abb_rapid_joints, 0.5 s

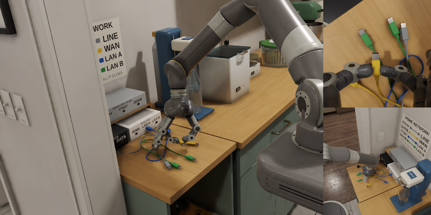R joints 37 50 40 99 -38 62 -64, 576 -9 52, -16 24 -96, 56 82 11, 10, tips 0 -19 158, 30 100 175, 0 14 160, -30 96 176. Torso joints 847. Base. Camera -203 773 662, 68 -62 -38, -70 -71 -10
MoveAbsJ [37.4,49.6,40.4,99.1,-37.7,61.8,-63.8], vmax, fine, tool0;
g_MoveTo 10.1;
Set_thumb [0.0,-19.0,157.6];
Set_index [30.3,100.1,174.6];
Set_middle [0.0,14.5,159.7];
Set_ring [-30.3,95.8,176.3];
Set_torso [846.9];
Set_base [0.0,0.0,0.0];

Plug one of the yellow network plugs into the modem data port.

MoveAbsJ [36.5,44.0,39.3,105.2,-28.2,51.7,-41.8], vmax, fine, tool0;
g_MoveTo 0.0;
Set_thumb [0.0,-8.1,151.9];
Set_index [30.3,100.0,174.7];
Set_middle [0.0,-2.8,149.8];
Set_ring [-30.3,95.7,176.4];
